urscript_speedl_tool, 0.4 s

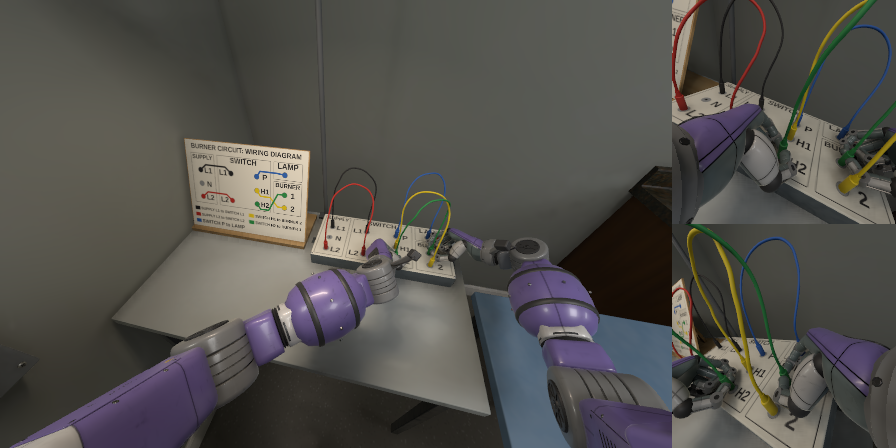R 263 516 422, -79 61 0, -1 -1 100, 0, tips 19 36 105, 19 58 109, 6 45 62, -10 43 55. L 172 520 404, 65 70 29, 43 -2 -90, 0, tips 22 -37 104, 18 -59 109, 6 -45 62, -10 -43 56. Base. Head -3 44. Camera 570, 0 69 72, 100 0 0

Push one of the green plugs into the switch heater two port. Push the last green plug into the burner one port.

speedl(in_tool([-0.001, -0.001, 0.001, 0.00, 0.00, 0.00]), a=5) # right
rq_move(254) # right
set_thumb([0.002, 0.001, 0.002]) # right
set_index([0.001, -0.002, -0.004]) # right
set_middle([0.000, 0.000, 0.000]) # right
set_ring([0.000, 0.000, 0.000]) # right
speedl(in_tool([-0.007, -0.004, 0.000, 0.00, -0.04, 0.00]), a=5) # left
rq_move(255) # left
set_thumb([0.000, 0.000, 0.000]) # left
set_index([0.000, 0.000, 0.000]) # left
set_middle([0.000, 0.000, 0.000]) # left
set_ring([0.000, 0.000, 0.000]) # left
set_base([0.000, 0.000, 0.000])
set_head([0.00, 0.00])
